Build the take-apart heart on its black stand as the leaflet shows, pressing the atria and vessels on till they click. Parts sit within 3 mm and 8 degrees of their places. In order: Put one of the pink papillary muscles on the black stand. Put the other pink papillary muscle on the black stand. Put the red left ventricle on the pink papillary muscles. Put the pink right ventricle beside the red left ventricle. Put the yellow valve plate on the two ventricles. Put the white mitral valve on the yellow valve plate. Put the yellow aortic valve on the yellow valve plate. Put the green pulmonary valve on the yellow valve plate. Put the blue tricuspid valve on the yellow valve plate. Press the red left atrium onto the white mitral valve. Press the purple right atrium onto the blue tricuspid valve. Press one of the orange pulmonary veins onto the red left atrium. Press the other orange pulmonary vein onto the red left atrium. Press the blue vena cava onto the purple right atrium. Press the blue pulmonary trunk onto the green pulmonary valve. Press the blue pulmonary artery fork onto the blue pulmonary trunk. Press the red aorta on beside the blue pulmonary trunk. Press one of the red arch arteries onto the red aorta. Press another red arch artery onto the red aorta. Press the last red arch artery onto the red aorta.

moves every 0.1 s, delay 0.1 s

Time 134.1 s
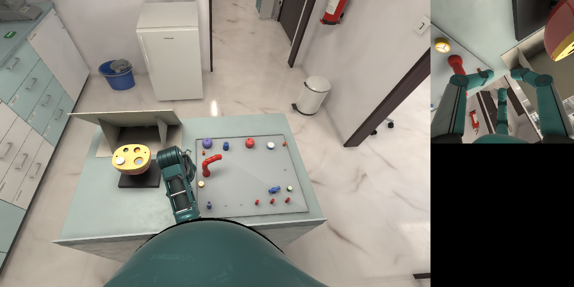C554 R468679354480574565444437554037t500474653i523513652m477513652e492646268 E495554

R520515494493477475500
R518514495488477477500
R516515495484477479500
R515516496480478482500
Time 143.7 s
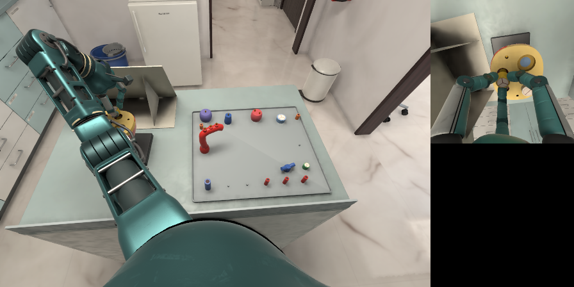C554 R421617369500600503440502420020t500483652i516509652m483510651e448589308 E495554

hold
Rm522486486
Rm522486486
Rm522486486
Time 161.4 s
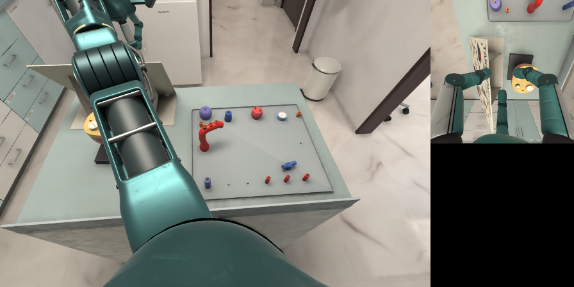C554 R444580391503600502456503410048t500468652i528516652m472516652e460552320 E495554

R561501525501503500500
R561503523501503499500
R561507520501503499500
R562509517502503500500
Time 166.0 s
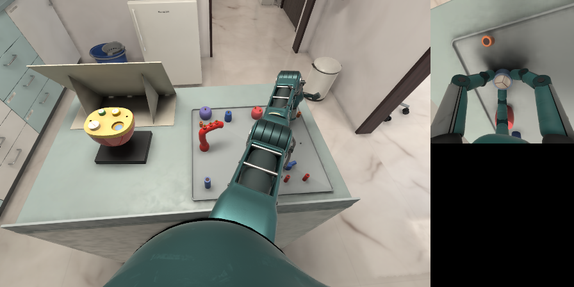C554 R571656399505599509437510423033t500476652i522512653m479512652e532594319 E495554

Ri477487486m523487487
hold
hold
R500495500
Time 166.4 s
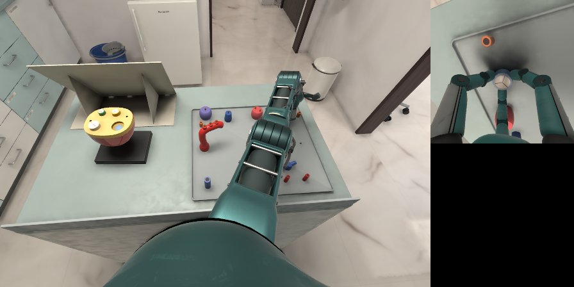C554 R571656399505599509437510423032t500476652i521512652m479512652e532594319 E495554

R500490500
R500487500
R500486500
R500490500
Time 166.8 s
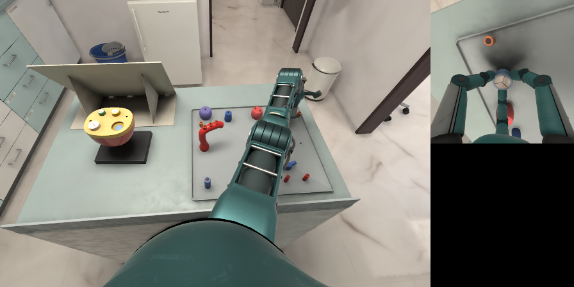C554 R571653399505599510437510423032t500476652i521512652m479512652e532595319 E495554

hold
hold
hold
R499491500
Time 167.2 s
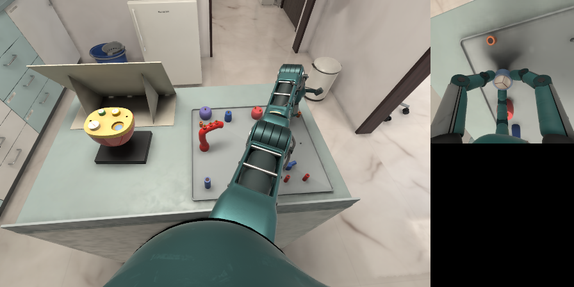C554 R571650399505599509437510423032t500476652i521512652m479512652e532595319 E495554

R498481500
R495471501
R492465502500499500500
R485458503500498500500
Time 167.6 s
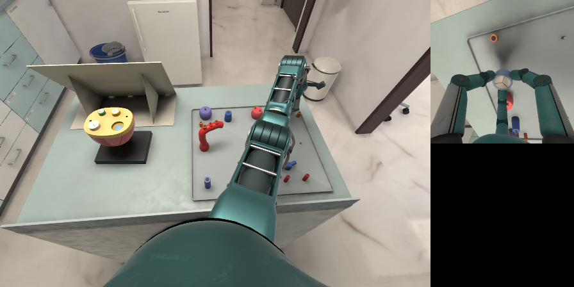C554 R570642399505599510437511423032t500476652i521512652m479512652e531595319 E495554

R478455504500498501500
R468453506499497500500
R461453507499496500500
R454456506499496500500
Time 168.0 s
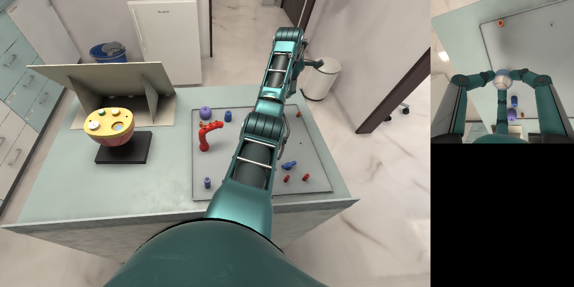C554 R559623401504599510440510421032t500476652i521512652m479512652e527591322 E495554

R452460505500496500500
R448464504500495500500
R446468502499495500500
R444472500499495500500
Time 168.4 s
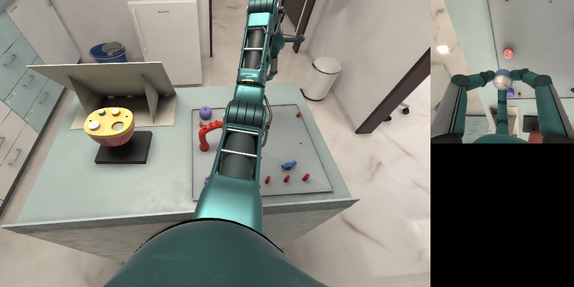C554 R538606403504599510445511417032t500476652i521512652m479512652e517586327 E495554

R443474498499494501500
R441477496499494501500
R440479494499494500500
R440482491500494500500
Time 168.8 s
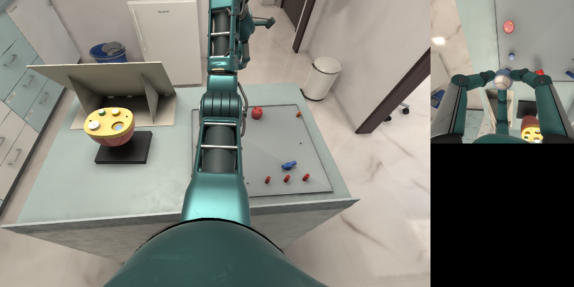C554 R514596402503599510452510413032t500476652i521512652m479512652e505582329 E495554

R441484488500494500500
R441487485499494500500
R441489483499494500500
R441491480500493500500
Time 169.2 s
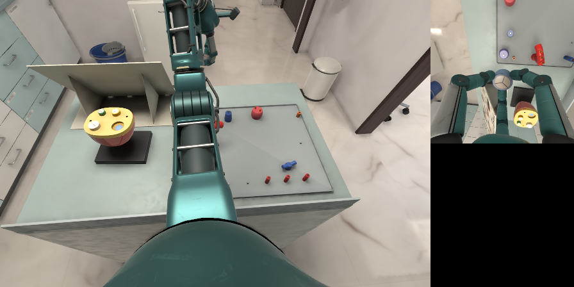C554 R489590397503600510460510409032t500476652i521512652m479512652e490580329 E495554

R442493478500493500500
R442496474499493500500
R443499472499494500500
R445502469499494500500
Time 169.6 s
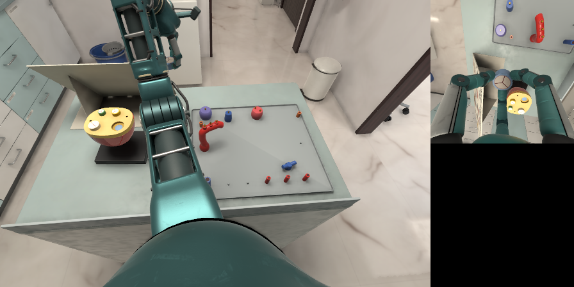C554 R465587387502600510469510405032t500476652i521512652m479512652e474582325 E495554

R446505467500493501500
R449509465500493501500
R452515464499493500500
R455522463499494500500
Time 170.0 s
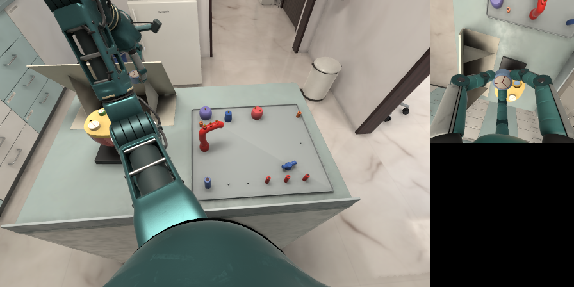C554 R445589374500599510477510403032t500476652i521512652m479512652e460587317 E495554

R460528464500494500500
R469534470499495500500
R479538477499497500500
R488537486499498500500
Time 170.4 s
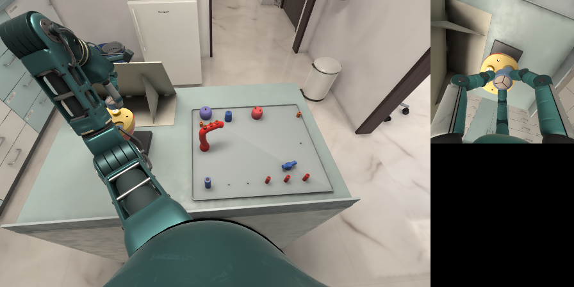C554 R427602359500600510486509401032t500476652i521512652m479512652e451598306 E495554

R495533494
R499526498
R500519500
R500509500
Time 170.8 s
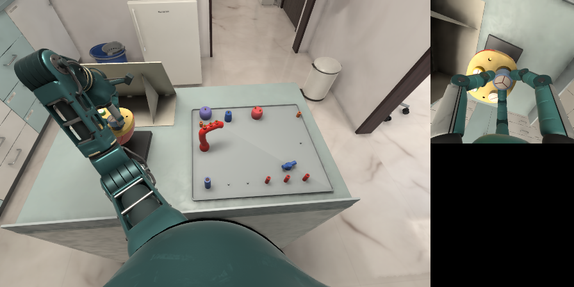C554 R425615356500600509487509401032t500476652i521512652m479512652e452608300 E495554

hold
hold
R500502500
R501503500
R501504500
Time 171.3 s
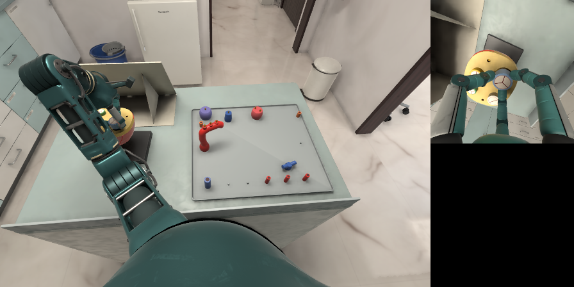C554 R425617356500600509487509401032t500476652i521512652m479512652e453609300 E495554

R500503500
R500503500
R500503500
hold
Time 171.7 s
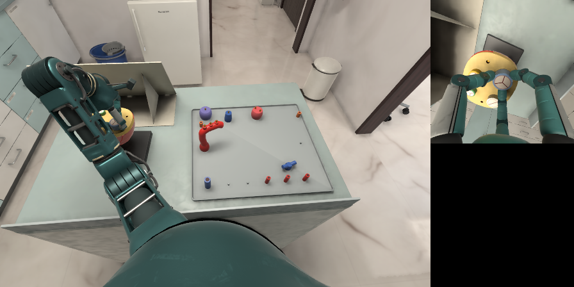C554 R425619356500600509487509401032t500476652i521512652m479512652e453610299 E495554

R500501500
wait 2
Rt500513494i482489490m517490491
Rt500505499i494496498m506496498
Rt500499500i501500500m499500500
Rt500499500
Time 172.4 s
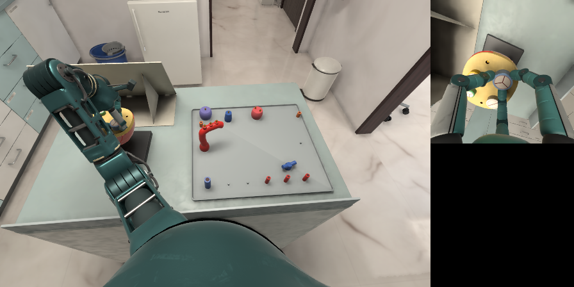C554 R425619356500600509487509401032t500476652i522513652m479512652e453611299 E495554

Rt500498500i501501500m499501500
Ri502501500m499501500
Rt500495500i504502500m496502500
Ri505503500m496502500
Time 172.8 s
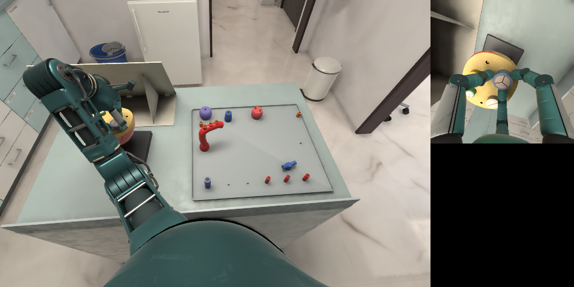C554 R425619356500600509487509401037t500473652i524514652m477513652e453611299 E495554

Rt500496500i504502500
Rm498501500
Ri502501500
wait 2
R500493500
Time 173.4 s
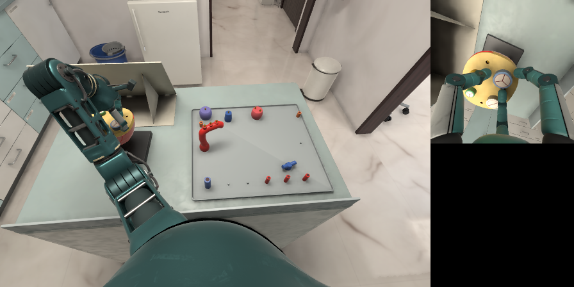C554 R425619356500600509487509401047t500468652i528516652m473516652e453611299 E495554

R500484500t500497500i502501500m497502500
R501474501501500500500t500495500i503502500m495503500
R503467503
R508460510500501500500
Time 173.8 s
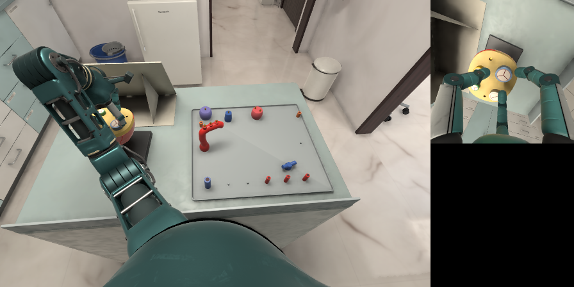C554 R425611356500600510488510401054t500465652i531518652m470518652e452607301 E495554

R514456517500502501500
R524457526500503501500
R534463533500504501500
R542471537499506501500
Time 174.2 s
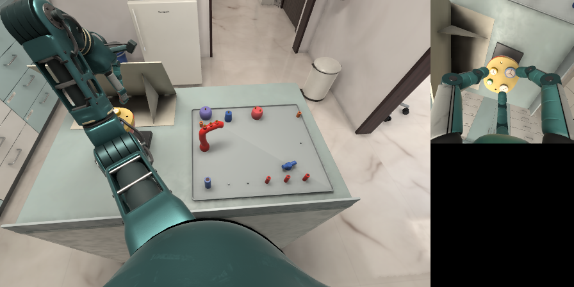C554 R433594365499600510484510402057t500464652i532518652m468519652e452594309 E495554

R547479537498506500500
R551487536498506500500
R554493533499506500500
R556498531499506500500
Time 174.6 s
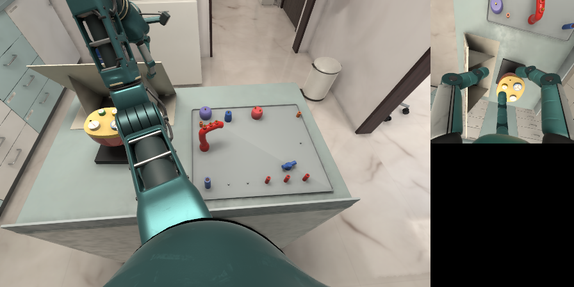C554 R453586380500600507476506403057t500464652i532518652m468519652e464582320 E495554

R557502529499506500500
R558506526499506500500
R559509524499506500500
R559513521499506500500
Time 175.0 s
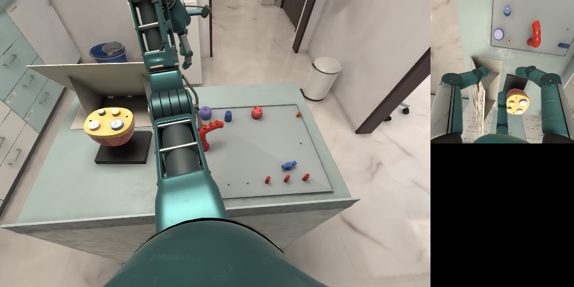C554 R477588391500600504467504406057t500464652i532518652m468519652e479578327 E495554

R559516518499506500500
R558520515500505500500
R558523513500505500500
R557527510499505500500
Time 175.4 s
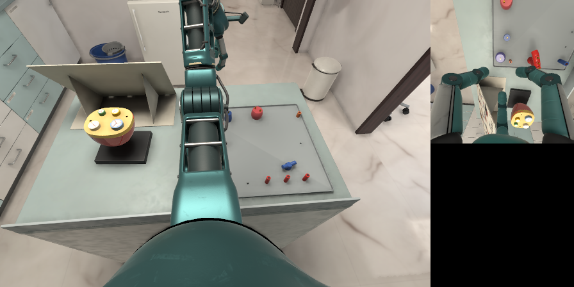C554 R498593398500600503461503408057t500464652i532518652m468519652e495579330 E495554

R556529508499505500500
R554533505500505500500
R551537503500505500500
R547543502500504500500
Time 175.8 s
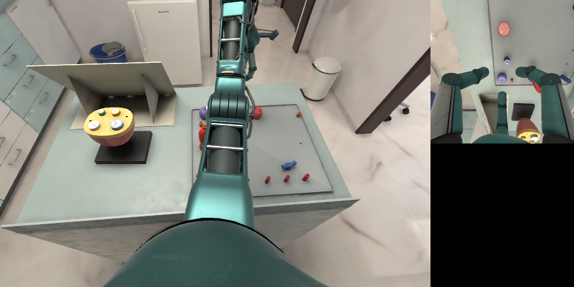C554 R524608402500600501453501412057t500463652i532518652m468519652e508582329 E495554

R542546501500504500500
R534548499500503500500
R526548499500502499500
R517544499500501499500
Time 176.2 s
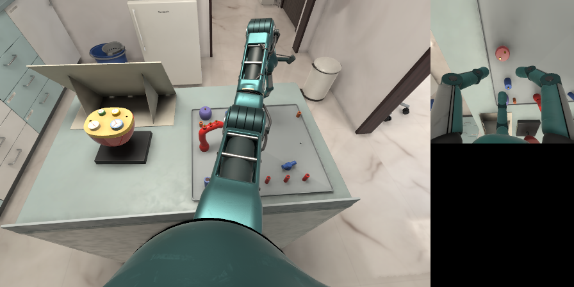C554 R541627402499600500449500414057t500463652i532518652m468519652e518589326 E495554

R511538499
R505530500500501500500
R502522500
R501512500
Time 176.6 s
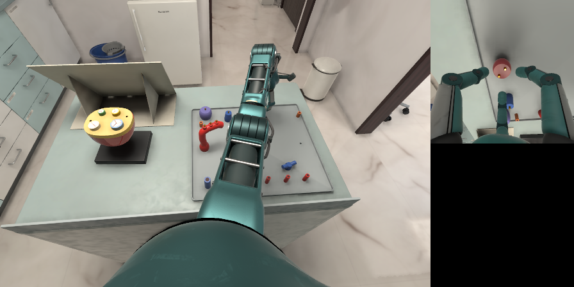C554 R545642402500600499448499415057t500463652i532518652m468519652e520593324 E495554

hold
hold
hold
R500506500
R500512500
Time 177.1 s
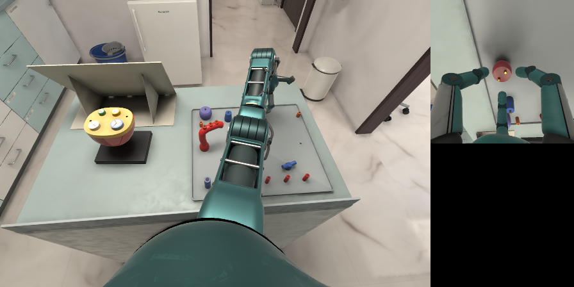C554 R545644402500600500448500415057t500463652i532518652m468519652e520594323 E495554

R499517500
R499517501501500499500
R499516501
R500512500
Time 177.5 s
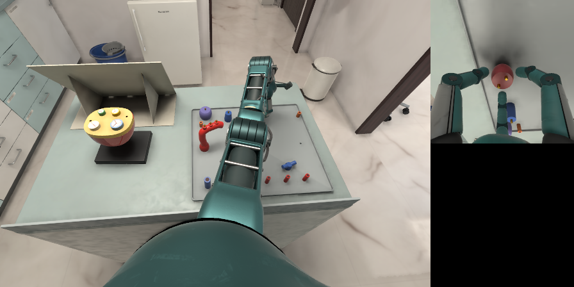C554 R545651402501600500448500415057t500463652i532518652m468519652e520596323 E495554

R500507500
hold
hold
Rt500503500i498499500m502499500
Rt500508500i493496500m507496500
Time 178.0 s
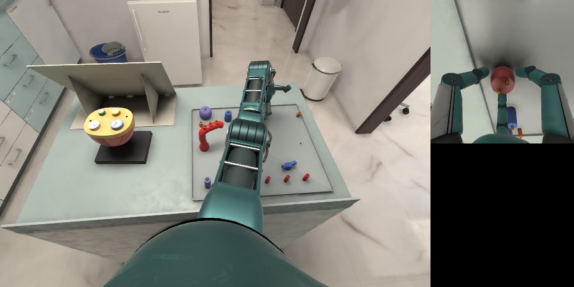C554 R545654402501600500448501415057t500464652i532518652m468519652e519596322 E495554

Rt500512500i490494500m510494500
Rt500512500i490494500m510494500
Rt500502500i498499500m507496500
Rt500509495i487493494m512493494
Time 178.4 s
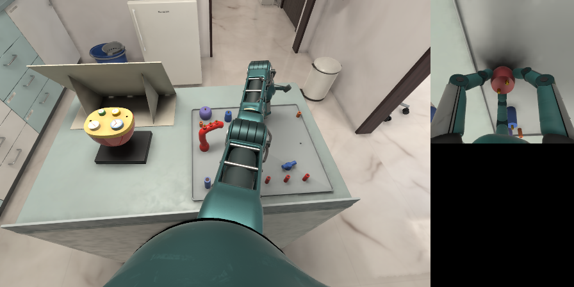C554 R545654402501600501448501415042t500472654i526515654m474515654e519596323 E495554

Rt500520490i475485486m524486486
Rt500521490i474485485m525486485
Ri475485486m524486487
Rt500522490i472484484m527485485
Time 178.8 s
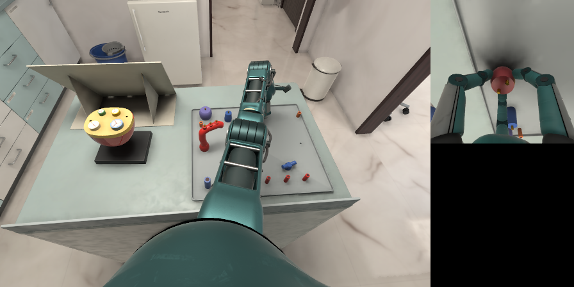C554 R545654402501600500448501415040t500473652i525515652m475514652e519596322 E495554

Rt500525488i469482481m530483482
Rt500526487i468481480m531482481
hold
R500499500
R500495500
R500491500
R500487500
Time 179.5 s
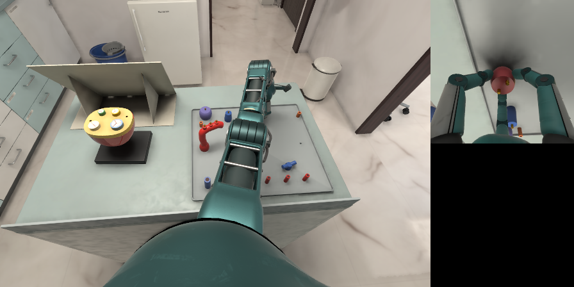C554 R545653402501600501448501415040t500473652i525514652m476514652e519596322 E495554

R500486500
R500490500
hold
hold
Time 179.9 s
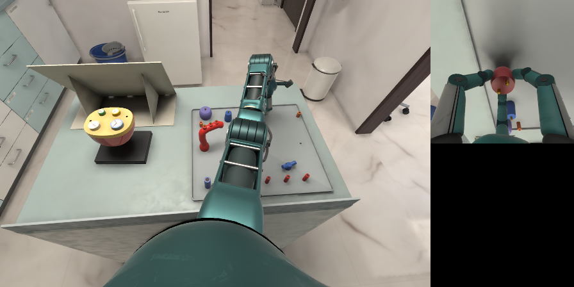C554 R545648402501600501448501415040t500473652i525514652m476514652e520596323 E495554

hold
R500490500
R499479500
R497469500
R494463500
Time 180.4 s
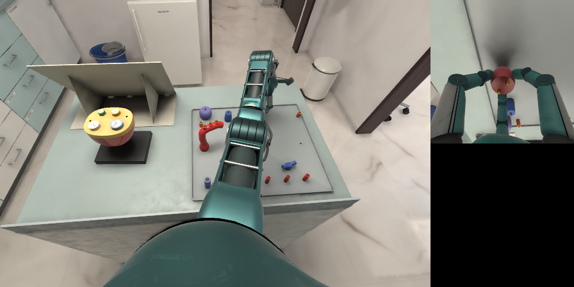C554 R545644402501600501448501415040t500473652i525514652m476514652e520595323 E495554

R490455501499499500500
R485450502499498500500
R477446503500497500500
R470445503500496500500
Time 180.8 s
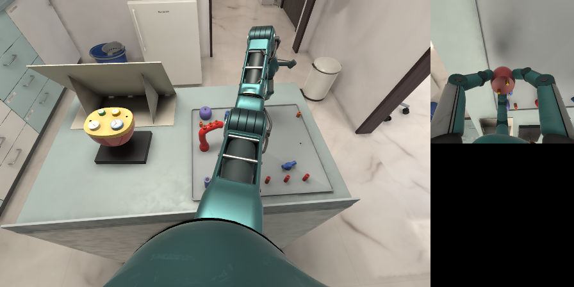C554 R541627402501600500449501414040t500473652i525514652m476514652e518589326 E495554

R464447503500495500500
R459451503499495500500
R454456501499494500500
R450460500499493500500
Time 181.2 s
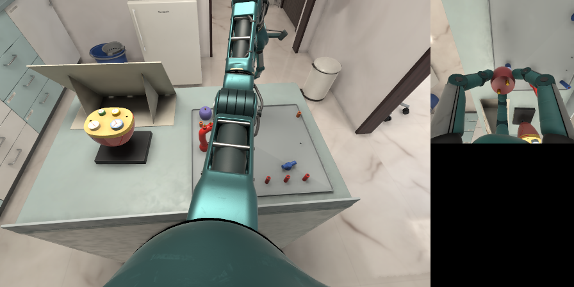C554 R527605404501600501454501411040t500473652i525514652m476514652e511578330 E495554

R447464498500493500500
R445468496500493500500
R443472494500493500500
R442476492499493500500
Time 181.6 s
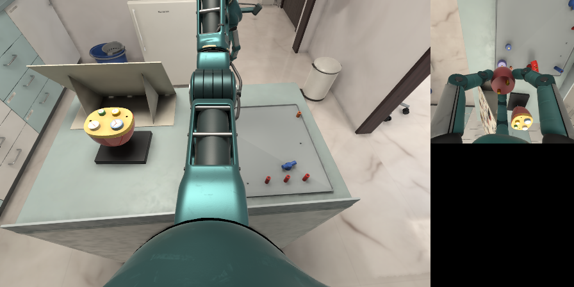C554 R505589403501600500464501407040t500473652i525514652m476514652e499568331 E495554

R441480489499492500500
R440483487500492501500
R440486484500492501500
R440489481500492500500
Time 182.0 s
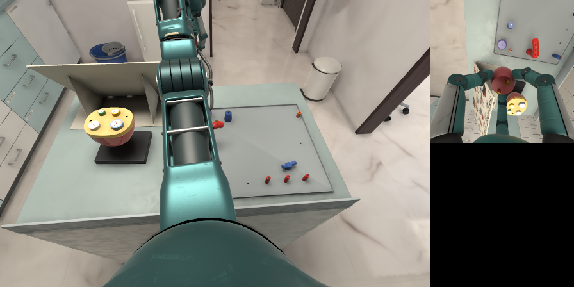C554 R480581399501600500474500403040t500473652i525514652m476514652e485563330 E495554

R442493478499491500500
R441496476499491500500t500525489i468481480m531483481
R442499473500491500500
R444503470500492500500
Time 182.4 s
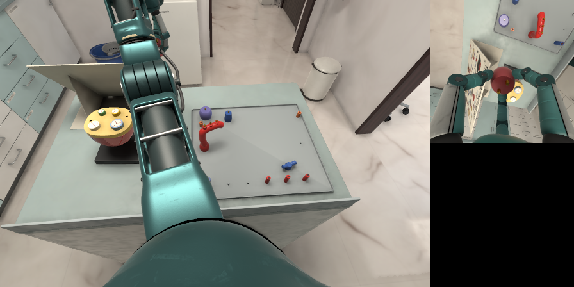C554 R455577390501600500487500401040t500473652i525514652m476514652e470563326 E495554

R446507468499492500500
R448510466499491500500
R450516465500491501500
R453521464500492501500
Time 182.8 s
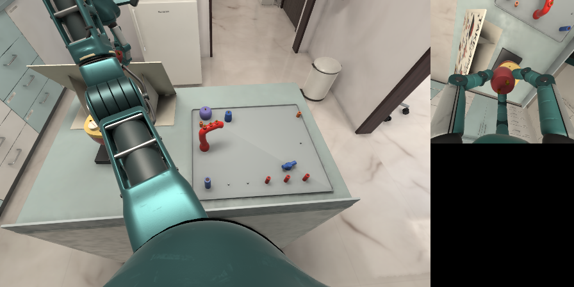C554 R432580377502600500499500400040t500473652i525514652m476514652e456568319 E495554

R457528464499493500500
R462534465499493500500
R471539471499494500500
R480540479500495500500
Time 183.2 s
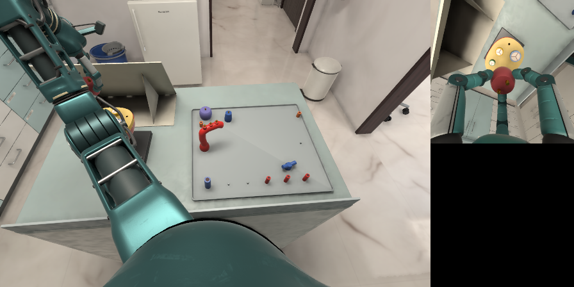C554 R414591361501600500510500401040t500473652i525514652m476514652e446580309 E495554

R488538487
R494534494
R498526498
R500518499
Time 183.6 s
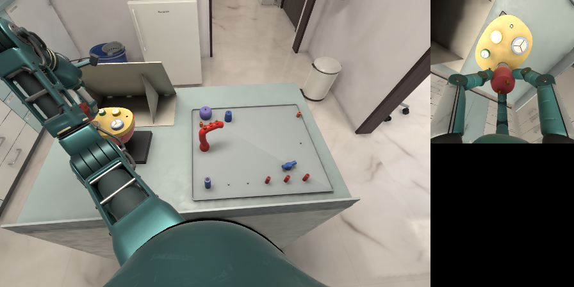C554 R408605355501600500514500401040t500473652i525514652m476514652e444593303 E495554

R500509500t500525488i468480480m531483481
R500503500i468480480m531483481
Ri468480480m531483481
Ri468480480m531483481
